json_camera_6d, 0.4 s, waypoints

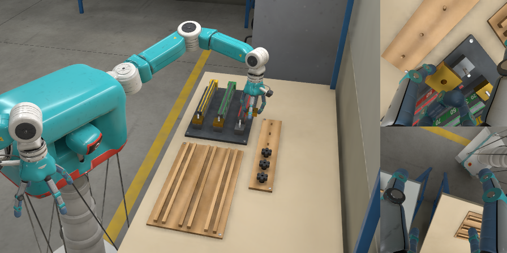R -351 168 1045, 0 83 56, 64 -43 64, 126, tips 0 -73 123, 72 0 123, 0 72 123, -72 0 123. L 244 -67 1700, 0 86 51, -24 50 -84, 72, tips 0 102 102, 25 0 128, 0 17 79, -25 0 128. Base. Camera 1871, 0 -83 -56
{"right": {"position": [-0.351, 0.168, 1.045], "rotation": [-0.767, -0.360, 0.531, 0.642, -0.429, 0.635], "gripper": 0.126, "thumb": [0.000, -0.073, 0.123], "index": [0.072, 0.000, 0.123], "middle": [0.000, 0.072, 0.123], "ring": [-0.072, 0.000, 0.123]}, "left": {"position": [0.244, -0.067, 1.700], "rotation": [0.971, 0.126, -0.203, -0.239, 0.495, -0.835], "gripper": 0.072, "thumb": [0.000, 0.102, 0.102], "index": [0.025, 0.000, 0.128], "middle": [0.000, 0.017, 0.079], "ring": [-0.025, 0.000, 0.128]}, "base": [0.000, 0.000, 0.000]}

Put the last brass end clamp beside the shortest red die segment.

{"right": {"position": [-0.351, 0.168, 1.045], "rotation": [-0.767, -0.359, 0.532, 0.642, -0.430, 0.635], "gripper": 0.126, "thumb": [0.000, -0.073, 0.123], "index": [0.072, 0.000, 0.123], "middle": [0.000, 0.072, 0.123], "ring": [-0.072, 0.000, 0.123]}, "left": {"position": [0.200, -0.051, 1.689], "rotation": [0.971, 0.130, -0.202, -0.240, 0.491, -0.837], "gripper": 0.072, "thumb": [0.000, 0.103, 0.102], "index": [0.013, 0.000, 0.124], "middle": [0.000, 0.017, 0.079], "ring": [-0.013, 0.000, 0.124]}, "base": [0.000, 0.000, 0.000]}
